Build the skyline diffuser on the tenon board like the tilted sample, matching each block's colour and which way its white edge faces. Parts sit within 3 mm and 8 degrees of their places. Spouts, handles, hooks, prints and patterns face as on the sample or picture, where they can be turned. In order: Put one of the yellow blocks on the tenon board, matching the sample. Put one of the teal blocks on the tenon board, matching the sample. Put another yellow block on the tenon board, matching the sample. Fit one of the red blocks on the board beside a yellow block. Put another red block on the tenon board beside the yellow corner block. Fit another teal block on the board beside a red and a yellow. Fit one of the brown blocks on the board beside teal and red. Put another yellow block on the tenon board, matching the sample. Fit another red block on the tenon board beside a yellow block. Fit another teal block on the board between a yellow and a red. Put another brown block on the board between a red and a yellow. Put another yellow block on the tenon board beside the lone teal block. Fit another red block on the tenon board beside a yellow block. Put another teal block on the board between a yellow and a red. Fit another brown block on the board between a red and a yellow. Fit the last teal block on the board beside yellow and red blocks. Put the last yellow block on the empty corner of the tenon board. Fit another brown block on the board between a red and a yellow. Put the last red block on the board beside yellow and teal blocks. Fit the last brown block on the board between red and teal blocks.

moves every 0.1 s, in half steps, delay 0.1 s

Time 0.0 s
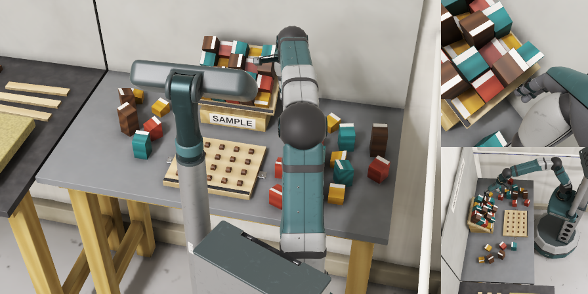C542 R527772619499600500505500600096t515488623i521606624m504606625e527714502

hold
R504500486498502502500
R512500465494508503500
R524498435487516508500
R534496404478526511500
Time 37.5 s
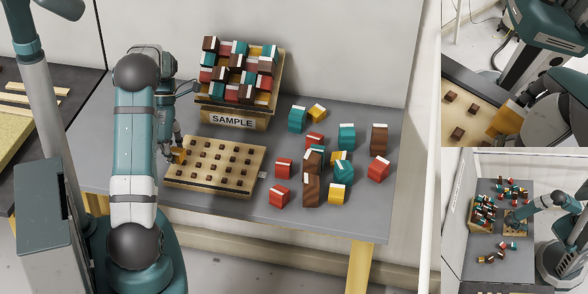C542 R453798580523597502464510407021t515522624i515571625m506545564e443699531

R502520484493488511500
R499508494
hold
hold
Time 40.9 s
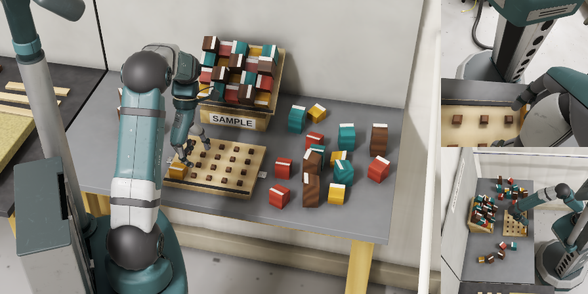C542 R470796575544590500429535439031t515514624i515579625m506544573e450693523

R548500516527576475500
R545498524529576477500
R545498526529576479500
R545498528530578484500
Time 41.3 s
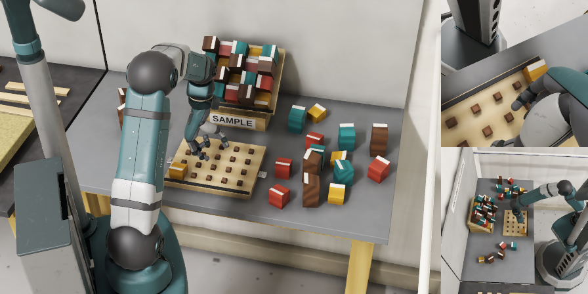C542 R480795578556582491418555485031t515515624i515579625m506544574e453690519

R547498530532578488500
R547498530533578490500
R547496530533578494500
R548496532535576496500
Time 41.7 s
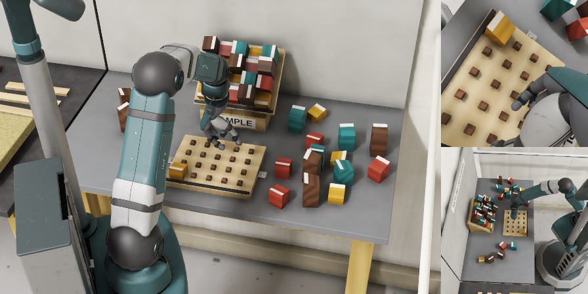C542 R490795585553581475435558549031t515515624i515579625m506544574e456689516

R550496533536576499500
R550496533538576503500
R552496533540574505500
R554496535543572507500
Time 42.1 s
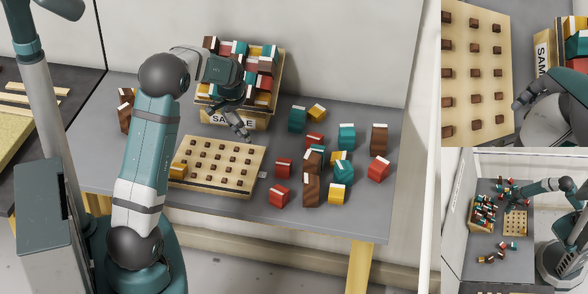C542 R500794591537588471474540588031t515515624i515579625m506544574e459689514

R558496535545570510500
R562496538545568512500
R567496543543564513500
R579496558531546510500
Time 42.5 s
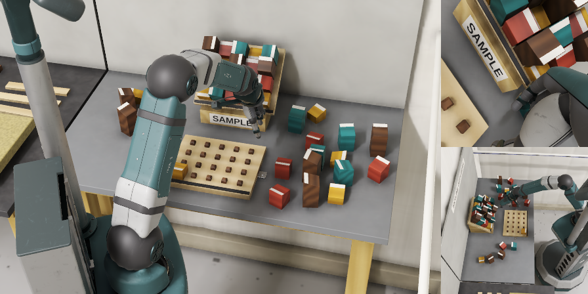C542 R512794600518597486520510597031t515515624i515579625m506544574e463690514

R594498574518526504500
R600500583506512501500
R595498580502506500500
R573498564500504498500
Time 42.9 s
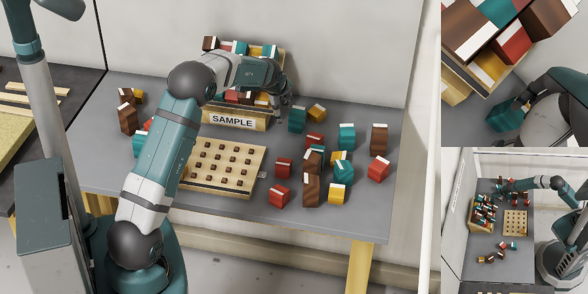C542 R530793616512599494538501593031t515515624i515579625m506544574e472700522

R549498542
R524500521
hold
hold
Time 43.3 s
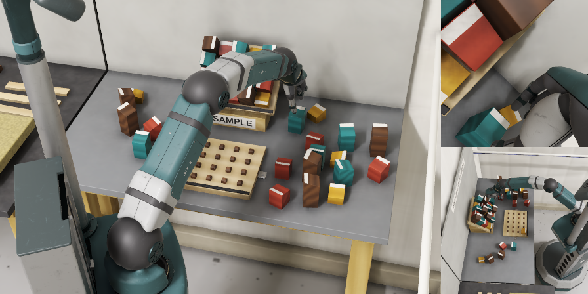C542 R539793624513599494539501592031t515515624i515579625m506544574e478711529

hold
R500512500502502500500
R498526500
R498538500
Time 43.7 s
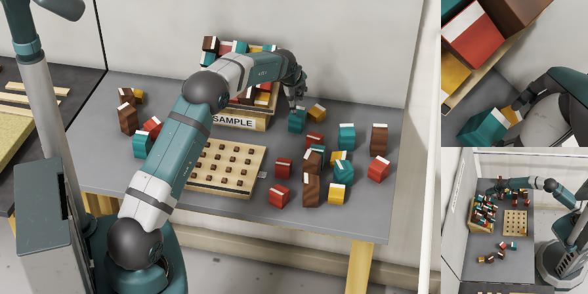C542 R539794623513599495540500592031t515515624i515579625m506544574e479711529

R500542500
R500536500
R500522498t500505500i500495500
R500510498
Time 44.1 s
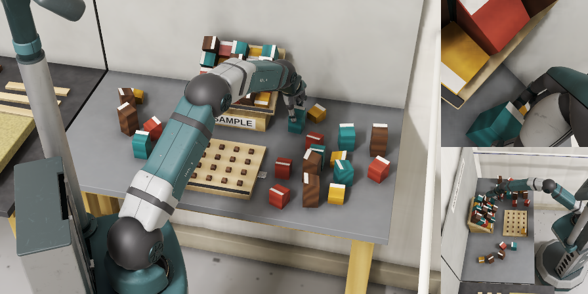C542 R539801624513599495540500592031t515515624i515579625m506544574e480714531

R500504500t500505500
Rt500504500i500496500
Rt500504500i500496500
Rt500500501i500496500
Rt500502500i500498500
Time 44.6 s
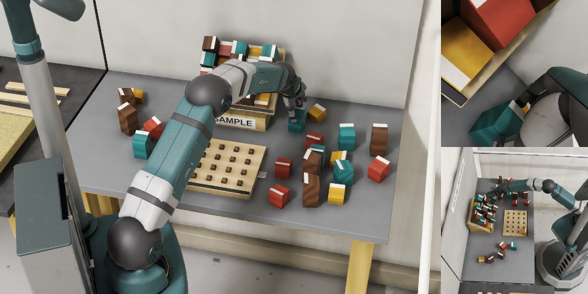C542 R539803624513599495540500592023t515520624i515573625m506544574e480714531

Rt500503499i500497499m500500498
R500500498500502502500t500506499i500496500m500500497
R502500498503512508500m500500497
R504500499508524515500m500500497
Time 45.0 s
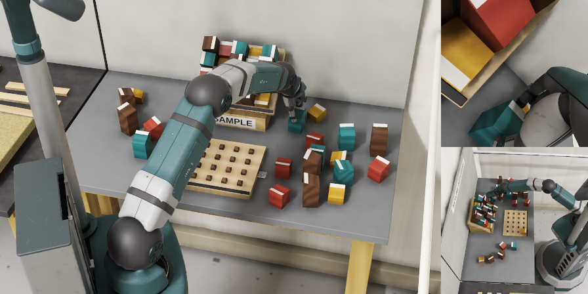C542 R539803624513599495540500592023t515520624i515572625m506544573e480714531

R504500497513536522500i501495499m500500497
R504500497517542526500
R505500495521544525500
R505500495523546525500
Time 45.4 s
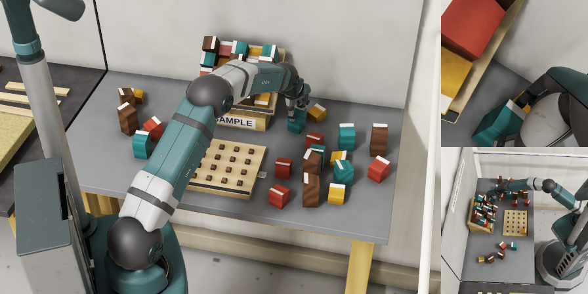C542 R539803623497600502560500580022t515521625i515572625m506544569e481714530

R505500493525544523500
R503500492528544522500
R501502492532542520500
R501502492534540518500
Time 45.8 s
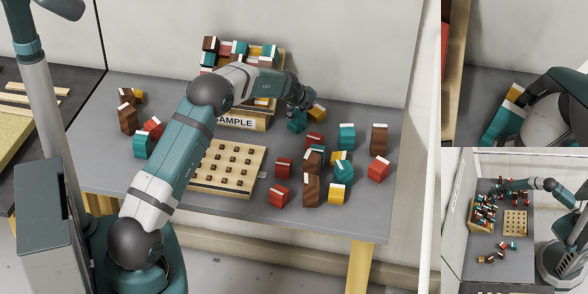C542 R540803623485596523583500556022t515521625i515572625m506544568e481711528

R501504492536538517500
R501504492538536517500
R501504492535528512500
R499502494529520508500
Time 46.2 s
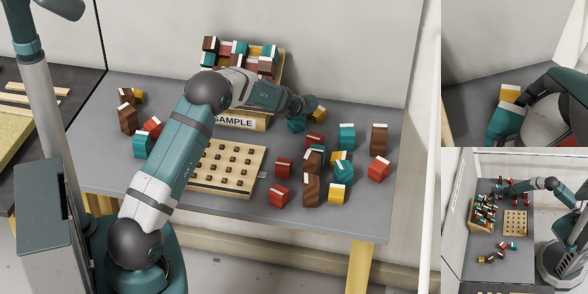C542 R540803623483584552595500531022t515521625i515572625m506544568e480709526

R499502496518512504500
hold
hold
Rt501503500i500497500
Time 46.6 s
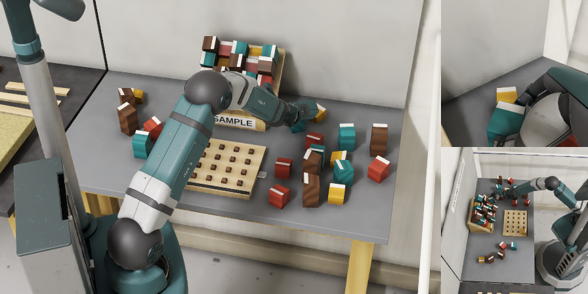C542 R539803622486575564598500522022t515521625i515572625m506544568e480708526

Rt500501500i500499500
Rt500499500i500501500
Rt500497500i500503500
Rt500495500i500505500
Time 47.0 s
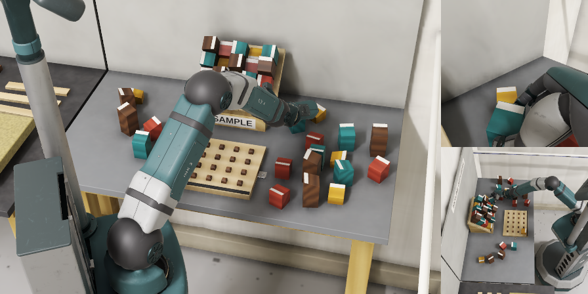C542 R539803622486575564598500522023t515520625i515573626m506544568e480708526

Rt500494500i500506500m500500503
Rm500500504
Rt500498500m500500505
hold
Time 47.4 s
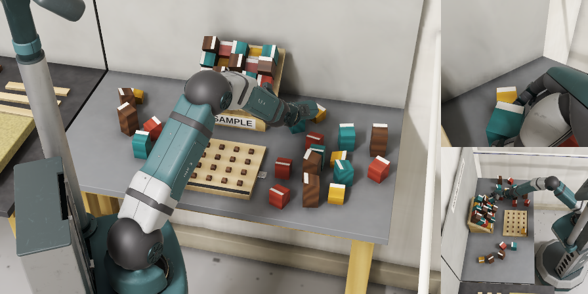C542 R539803622486575564598500522032t515514625i515579626m506544571e480708526

hold
R500498500m500500501
hold
R500492500t501499500i500501500
R500476500
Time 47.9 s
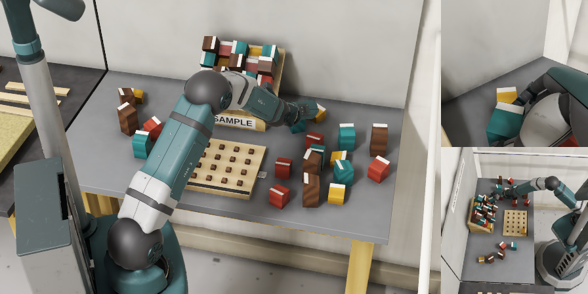C542 R539803622486575564598500522033t515514625i515579626m506544574e480708526

R500458500496496498500
R500458502482482484500
R499468506468464468500
R497480510459452459500
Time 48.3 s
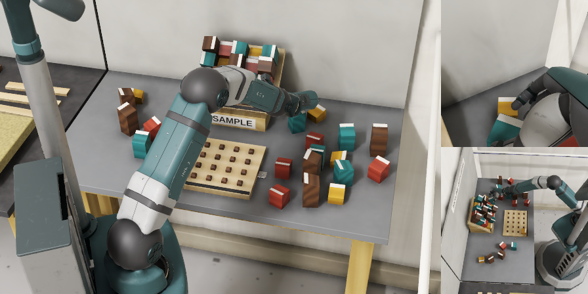C542 R540796622486579560596497527034t515513625i515580626m506544574e478705524

R497486510455446454500
R495490509455442454500
R493494509457442456500
R491494509459442457500
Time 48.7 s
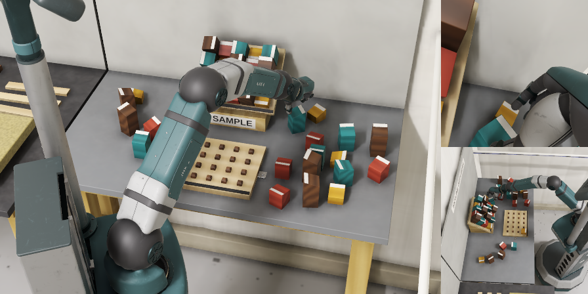C542 R539794623500597525571483568034t515513625i515580626m506544574e478705524

R491494507459440457500
R493494507461440459500
R493496507463442461500
R491500505471454470500
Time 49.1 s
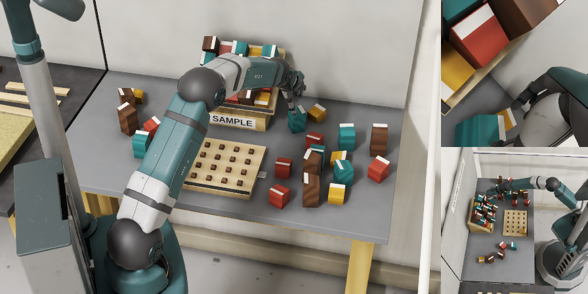C542 R539792624524597502531491595034t515513625i515580626m506544574e477707527

R494502503480468479500
R498502502491484491500
hold
R500500500500500500500
